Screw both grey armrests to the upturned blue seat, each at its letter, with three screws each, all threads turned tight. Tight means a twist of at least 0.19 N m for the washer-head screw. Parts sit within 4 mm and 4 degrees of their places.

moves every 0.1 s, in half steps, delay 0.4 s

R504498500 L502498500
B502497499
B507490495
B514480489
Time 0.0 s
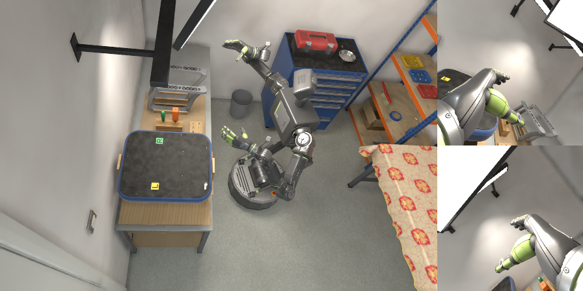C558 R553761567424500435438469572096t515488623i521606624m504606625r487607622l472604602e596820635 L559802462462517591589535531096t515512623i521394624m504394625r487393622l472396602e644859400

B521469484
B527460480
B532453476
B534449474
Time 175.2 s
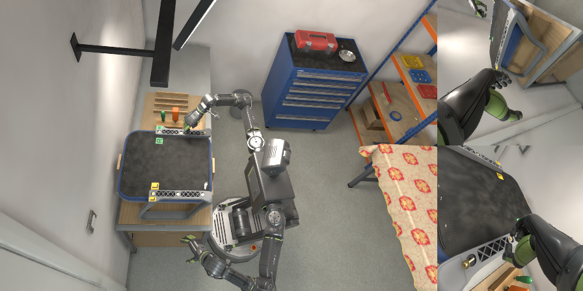C558 R505849490486599503428492431009t518530606i518564608m507544574r490540566l478539560e587832538 L509848313443581491514499401073t515497625i521409626m504409625r487409622l473408608e597844275

R536498501507472509500
R536498501507472509500
R536496501505472507500
R536496499505472507500
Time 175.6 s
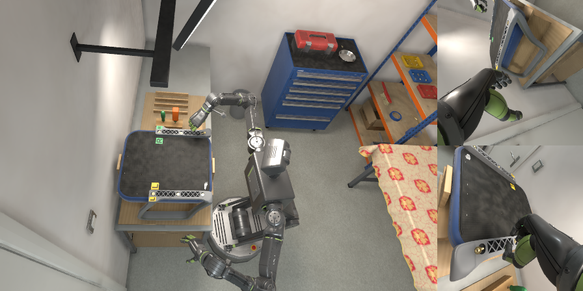C558 R512848490479598504444491417009t518530606i518564608m507544574r490540566l478539560e594832539 L509848313443581491514499401073t515497625i521409626m504409625r487409622l473408608e597844275

R536498499507470509500
R536498501507472509500
R536496501505472508500
R534496499505474507500
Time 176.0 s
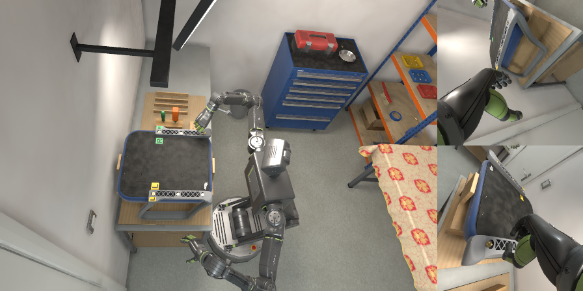C558 R520848490472596503463492407009t518530606i518564608m507544574r490540566l478539560e601831539 L509848313443581491514499401073t515497625i521409626m504409625r487409622l473408608e597844275

R526498500505478507500
R520498500504484504500
R510498499502492502500
R504498500
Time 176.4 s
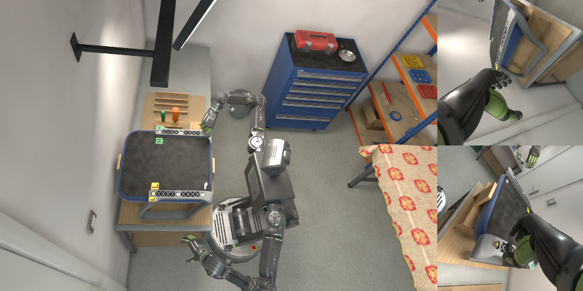C558 R527847490465594501484495401009t518530606i518564608m507544574r490540566l478539560e607831539 L509848313443581491514499401073t515497625i521409626m504409625r487409622l473408608e597844275

hold
hold
hold
hold
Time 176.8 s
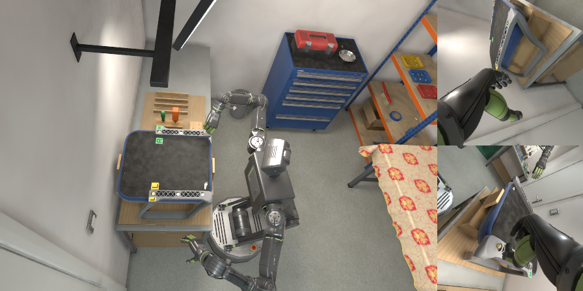C558 R530847490462592500494497400009t518530606i518564608m507544574r490540566l478539560e609831539 L509848313443581491514499401073t515497625i521409626m504409625r487409622l473408608e597844275

hold
R500500498
hold
hold
R500498500
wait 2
R500502500499498506500
R502506500501498510500
R504508500501498514500
R502506500501498514500
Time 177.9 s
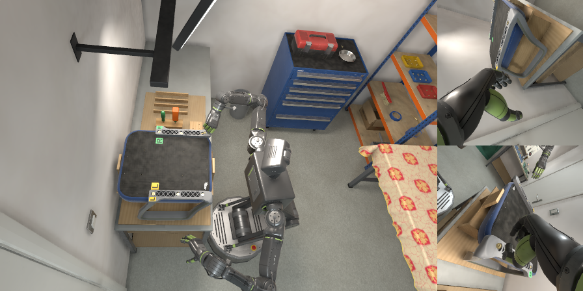C558 R530847490462593500494497400009t518530606i518564608m507544574r490540566l478539560e609831539 L509848313443581491514499401073t515497625i521409626m504409625r487409622l473408608e597844275

R502506500501498514500
R502508500503498514500
R502508500503498514500
R502508500501498514500
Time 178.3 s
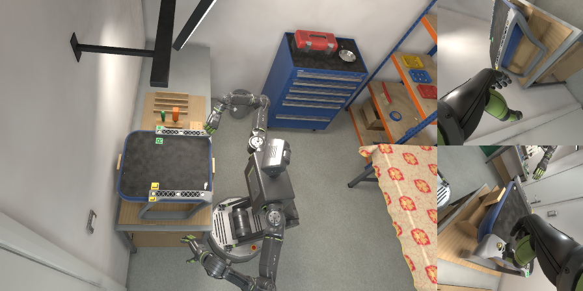C558 R530849490455589499495497400009t518530606i518564608m507544574r490540566l478539560e613832538 L509848313443581491514499401073t515497625i521409626m504409625r487409622l473408608e597844275

R502508502501498514500
R502508502501498514500e520518496
R500506500501498514500e520518496
R500508500501498514500
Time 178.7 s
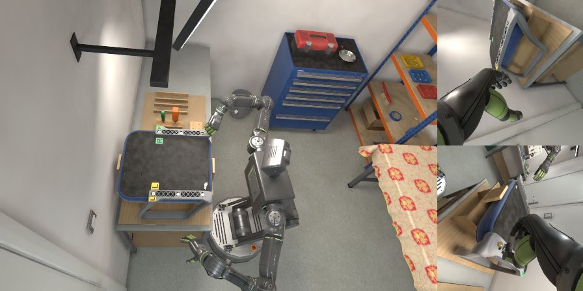C558 R530850490446584500497498400009t518530606i518564608m507544574r490540566l478539560e618833537 L509848313443581491514499401073t515497625i521409626m504409625r487409622l473408608e597844275

R502508500503498514500
R502508500503498514500
R502508500501496514500
R500508502501496514500
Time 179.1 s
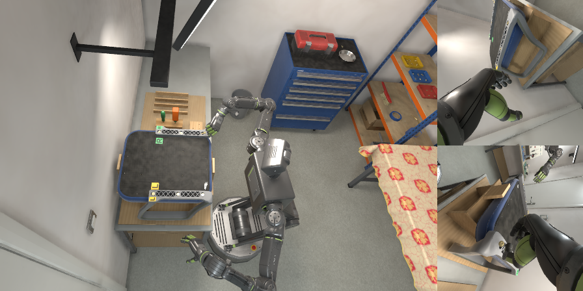C558 R530852491437578499499498400009t518530606i518564608m507544574r490540566l478539560e623836536 L509848313443581491514499401073t515497625i521409626m504409625r487409622l473408608e597844275

R500508500501498514500
R500508500501498512500
hold
R500500500500500502500
